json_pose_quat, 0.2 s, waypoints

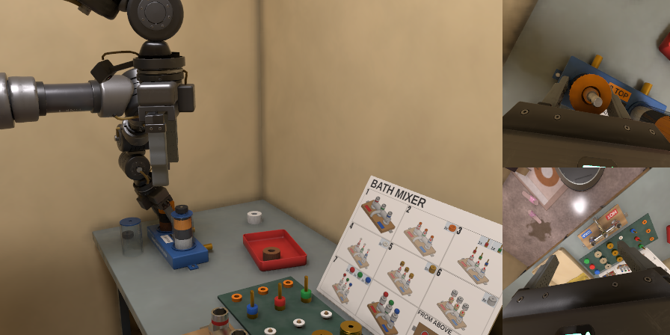R 525 -50 427, 0 0 -100, 0 100 0, 110. L 415 665 68, 35 29 -89, 64 -77 0, 64. Base. Camera 630 -770 623, 2 96 -27, 100 -3 -2
{"right": {"position": [0.525, -0.050, 0.427], "rotation": [0.000, 0.000, -1.000, 0.000], "gripper": 0.110}, "left": {"position": [0.415, 0.665, 0.068], "rotation": [0.079, -0.914, -0.332, -0.220], "gripper": 0.064}, "base": [0.000, 0.000, 0.000]}

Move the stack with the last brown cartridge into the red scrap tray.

{"left": {"position": [0.415, 0.665, 0.067], "gripper": 0.039}}
